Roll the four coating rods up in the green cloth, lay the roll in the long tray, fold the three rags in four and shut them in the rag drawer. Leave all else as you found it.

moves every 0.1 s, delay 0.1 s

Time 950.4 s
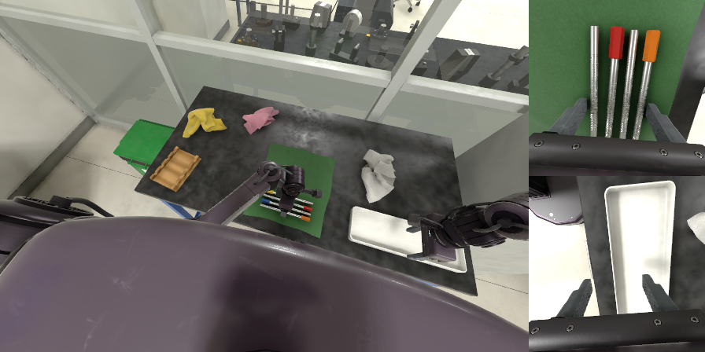C564 R608663272500600500529500596071e626538224 L519692314500600500469500405081e450625264 E515562

L499499500500500500497
L499499499
L499499499500500500497
hold
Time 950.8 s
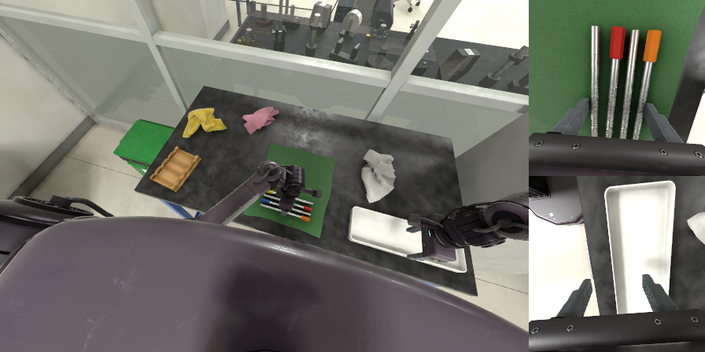C564 R608663272500600500529500596071e626538224 L519692314500600500469500405075e451625264 E515562

hold
L499500499500500499497
hold
L498499500500500500497
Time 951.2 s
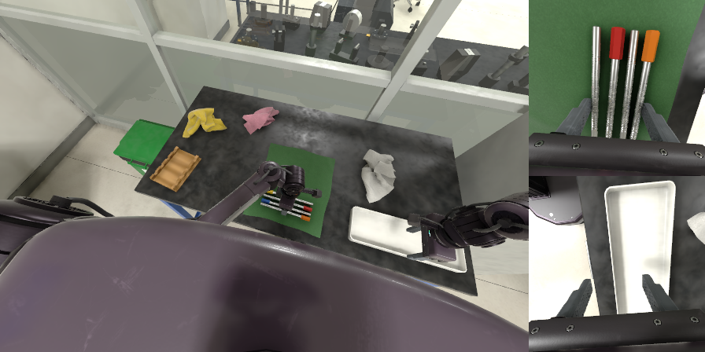C564 R608663272500600500529500596071e626538224 L519692314500600500469500405072e450625264 E515562

L499499500
L499499499501500500497
hold
L499500499500500500497
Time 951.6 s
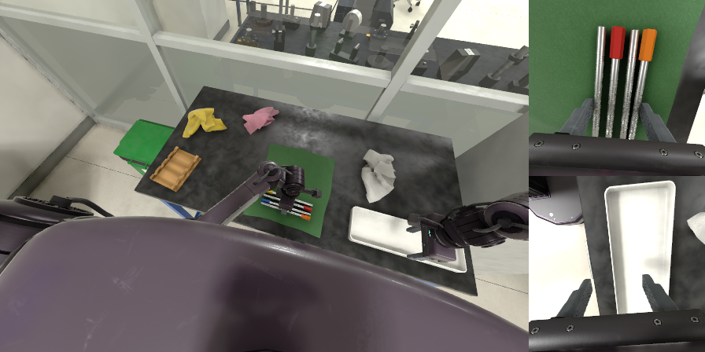C564 R608663272500600500529500596071e626538224 L519692314500600501469501405066e450625264 E515562

hold
L499499500500500500497
hold
hold
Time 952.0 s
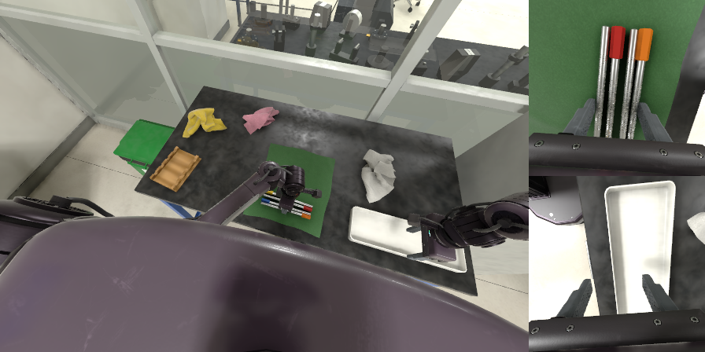C564 R608663272500600500529500596071e626538224 L519692314500600500469500405060e450625264 E515562

hold
L499499499500500500497
hold
L499500499500500499497
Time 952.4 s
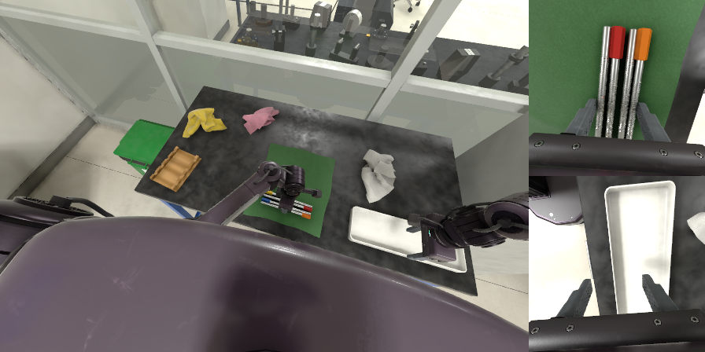C564 R608663272500600500529500596071e626538224 L519692314500600500469500405057e450625264 E515562

hold
hold
hold
L499499500500500500497
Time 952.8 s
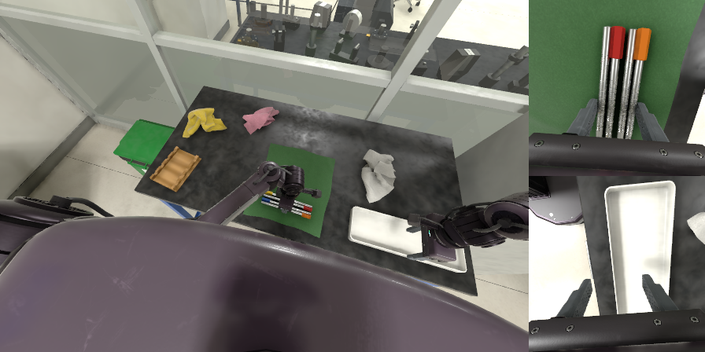C564 R608663272500600500529500596071e626538224 L519692314500600500469500405054e450625264 E515562

L499499500500500500496
L499499499500500500497
hold
hold
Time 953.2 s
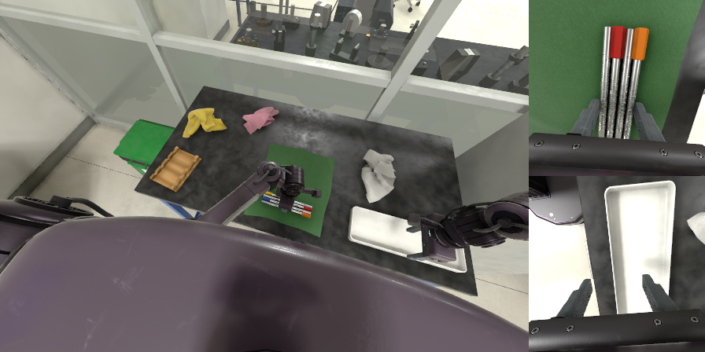C564 R608663272500600500529500596071e626538224 L519692314500600500469500405049e450625264 E515562

hold
L499499499500500500507
hold
hold
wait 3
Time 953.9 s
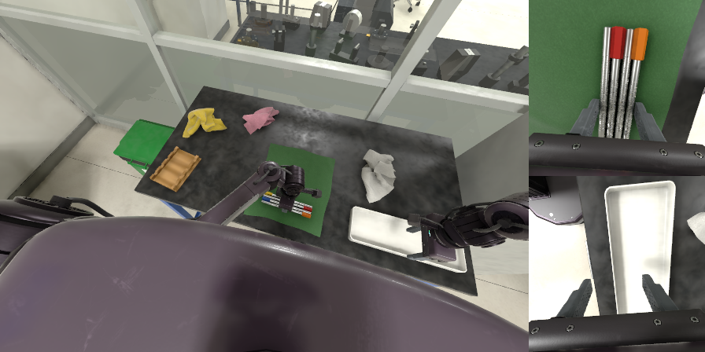C564 R608663272500600500529500596071e626538224 L519692314500600500469500405056e450625264 E515562

hold
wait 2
R499499500501500500500
R500500502503499500500
R500502503504499499500
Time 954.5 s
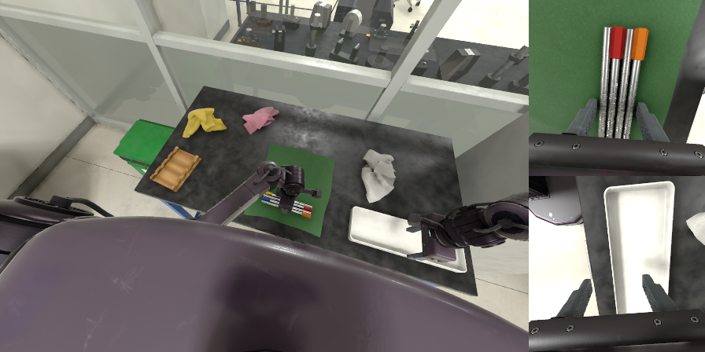C564 R608663272500600502529499596071e626538223 L519692314500600500469500405056e450625264 E515562

R501502505505499498500e502508490
R502502507507498498500e502513484
R503503509509498498500e501514483 L499500500
R503504510510498497500e501517481
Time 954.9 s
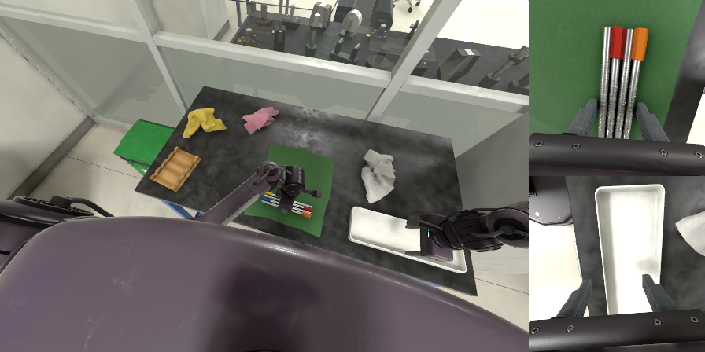C564 R610665275502599511526489596071e627542218 L519692314500600500469500405056e450625264 E515562

R503504511511498496500e499520478
R503504511511499495500e498521477
R503503512511500494500e496526475
R504502511510500493500e493529473
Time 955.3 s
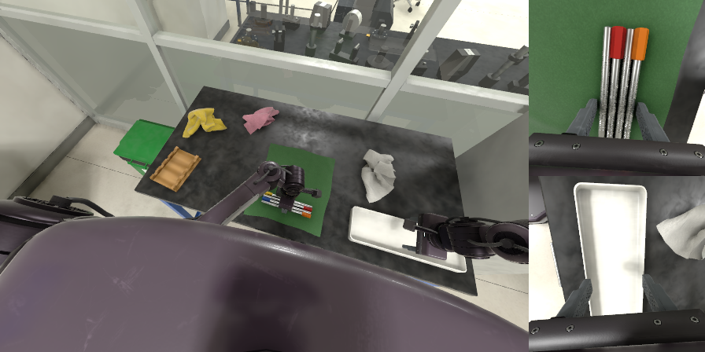C564 R611667281508596527523472593071e626551208 L519692314500600500469500405056e450625265 E515562

R503502510510501492500e491531472
R502502509509502491500e487535474
R501503506507503491500e483539475
R499503506506504491500e480540477
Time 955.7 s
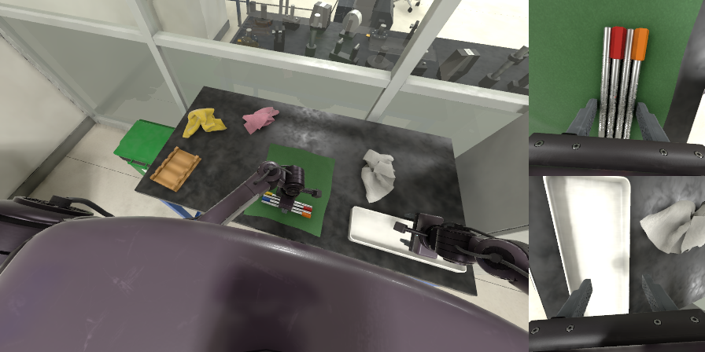C564 R613669286522589540520456587071e620569194 L519692314500600500469500405056e450625265 E515562

R496503504504505491500e477541480
R493503502501506492500e474542484
R490504500499507494500e470543487
R485505499497507496500e468541491
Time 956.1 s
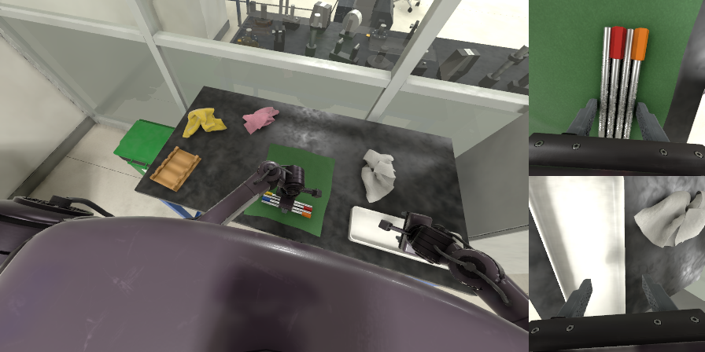C564 R611670288534585540522451584071e613583187 L519692314500600500469500405056e450625265 E515562

R480506498495506497500e466540495
R476505497493505499500e464538499
R471505496492505502500e463535502
R467504497492504504500e462532505
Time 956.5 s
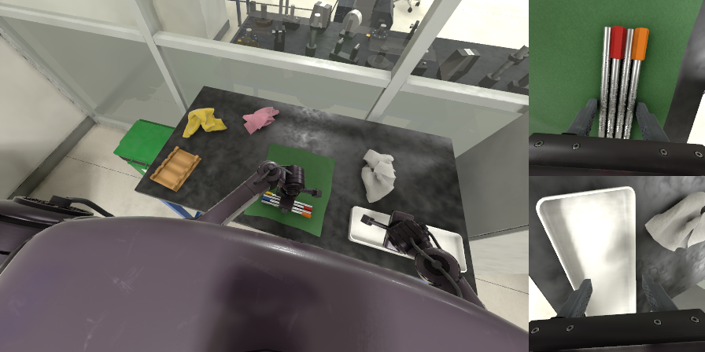C564 R602673287539587529529458586071e597600184 L519692314500600500469500405056e451625265 E515562

R464503497491502506500e462529508
R462501498491501508500e463526510
R460499500491500509500e463523512
R459497500491499510500e464520513
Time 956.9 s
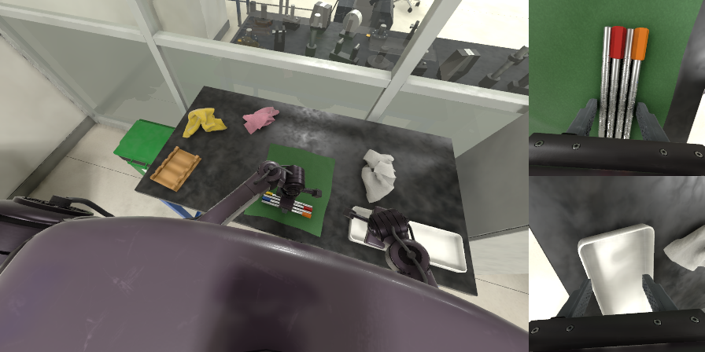C564 R587674286530594515535474590071e581613187 L519692314500600500469500405056e451625265 E515562

R459495501493498510500
R461494502494497510500
R464493501494497510500
R468492502496497509500e477508512
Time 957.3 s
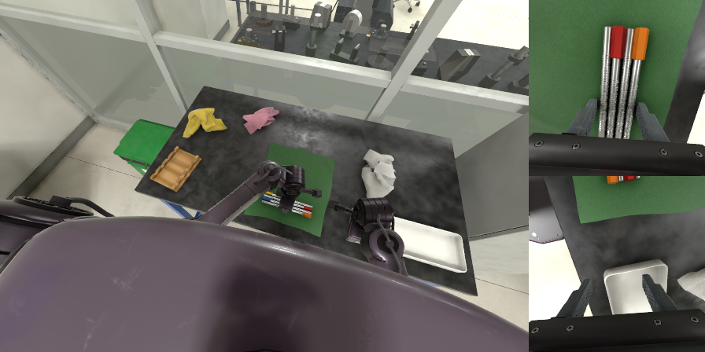C564 R569672287514599505535490593071e566620192 L519692314500600500469500405056e451625265 E515562

R473492502497497508500e483506511
R478493501497497507500e484505510
R483494501498498506500e487503508
R488495501499499504500e492502506
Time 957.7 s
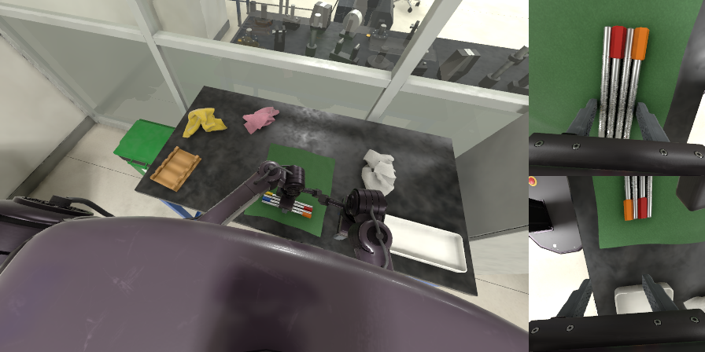C564 R558669288502600501531499595071e558623197 L519692314500600500469500405056e451625265 E515562

R494498500e496501503
R498499499
hold
hold
R498501499500500500497 L499496499
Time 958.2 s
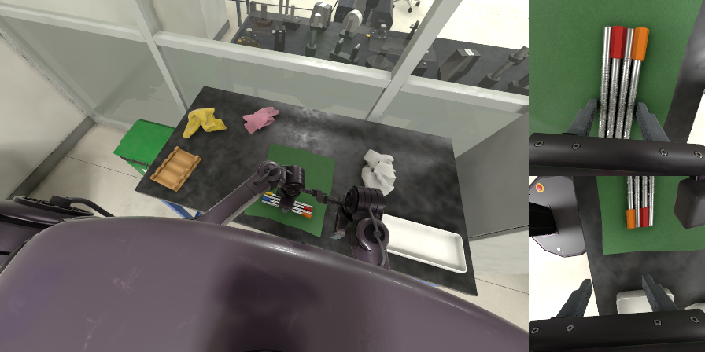C564 R556669288500600500531500595071e555623198 L519692314500600500469500405056e451625265 E515562

R496503500 L499492499
R492506501 L499488499
R489509502500499500500 L498484499500500500494
R484512503 L494483498
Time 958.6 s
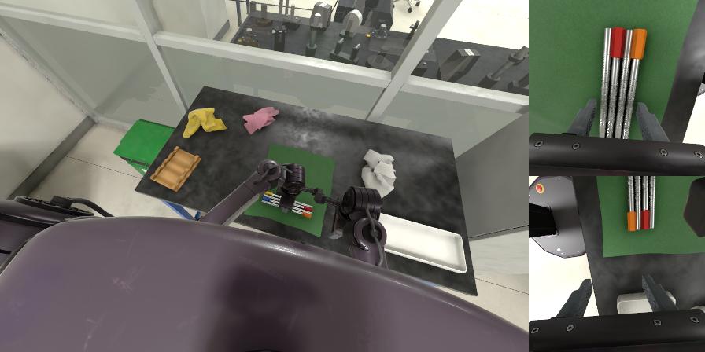C564 R554670288500600500531500595071e556624198 L519689314500600500469500405056e452625263 E515562

R479514505500500500473 L487485496500500500485
R475516506 L474489493
R473517506501500500480 L463492490500500500488
R474515506 L461498487
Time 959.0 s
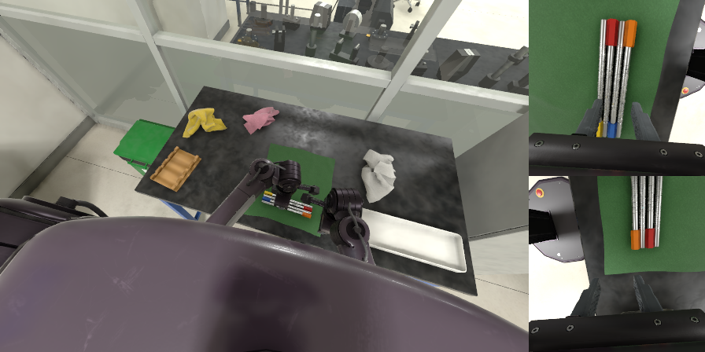C564 R545677290500600499530501595041e557624201 L513683313501600500469500405041e452626254 E515562

R476513505500500500495 L465503486500500501495
R482513505 L473507488
R488513504 L483510491
R494513501 L492511495
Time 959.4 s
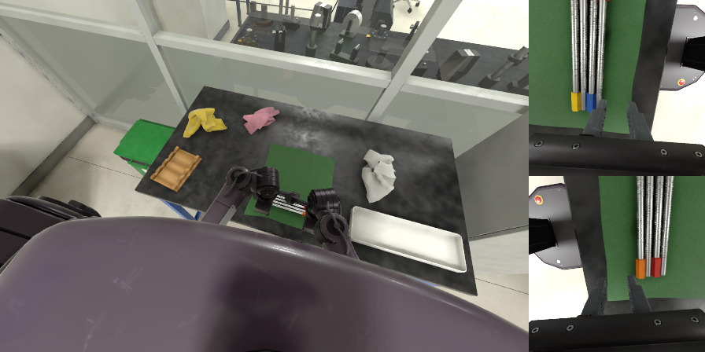C564 R535684294500600500530500595029e558626207 L498684307500600500469500405029e444627243 E515562

R498513499 L498512498
R500512499 L500512499
R500510499 L500511499
R500507499 L500508499
